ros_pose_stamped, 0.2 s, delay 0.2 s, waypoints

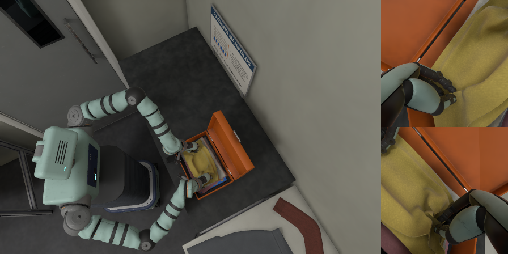R 628 -99 69, 2 1 -100, 92 40 2, 0, tips 13 35 102, 17 46 105, 3 45 104. L 583 67 51, 0 0 -100, -97 -23 0, 0, tips 17 -37 102, 24 -48 105, 4 -47 104. Base. Camera 627 -246 1319, -3 33 -94, 99 -10 -7
right_pose: {position: {x: 0.6280, y: -0.0992, z: 0.0693}, orientation: {x: 0.550, y: 0.835, z: 0.008, w: 0.005}}
right_gripper: {position: 0.0000}
right_thumb: {thumb_x: 0.0128, thumb_y: 0.0350, thumb_z: 0.1024}
right_index: {index_x: 0.0167, index_y: 0.0457, index_z: 0.1049}
right_middle: {middle_x: 0.0029, middle_y: 0.0445, middle_z: 0.1040}
left_pose: {position: {x: 0.5833, y: 0.0667, z: 0.0508}, orientation: {x: 0.783, y: -0.622, z: 0.000, w: 0.003}}
left_gripper: {position: 0.0000}
left_thumb: {thumb_x: 0.0172, thumb_y: -0.0371, thumb_z: 0.1022}
left_index: {index_x: 0.0239, index_y: -0.0478, index_z: 0.1049}
left_middle: {middle_x: 0.0035, middle_y: -0.0474, middle_z: 0.1041}
base: {forward: 0.0000, left: 0.0000, turn_left: 0.000}

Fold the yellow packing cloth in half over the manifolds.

right_pose: {position: {x: 0.6272, y: -0.0997, z: 0.0691}, orientation: {x: 0.550, y: 0.835, z: 0.008, w: 0.005}}
right_thumb: {thumb_x: 0.0165, thumb_y: 0.0581, thumb_z: 0.0904}
right_index: {index_x: 0.0165, index_y: 0.0272, index_z: 0.0957}
right_middle: {middle_x: 0.0039, middle_y: 0.0386, middle_z: 0.1009}
left_pose: {position: {x: 0.5837, y: 0.0663, z: 0.0559}, orientation: {x: 0.783, y: -0.622, z: -0.001, w: 0.003}}
left_thumb: {thumb_x: 0.0161, thumb_y: -0.0590, thumb_z: 0.0902}
left_index: {index_x: 0.0163, index_y: -0.0310, index_z: 0.0969}
left_middle: {middle_x: 0.0039, middle_y: -0.0395, middle_z: 0.1001}
base: {forward: 0.0003, left: -0.0002, turn_left: -0.001}
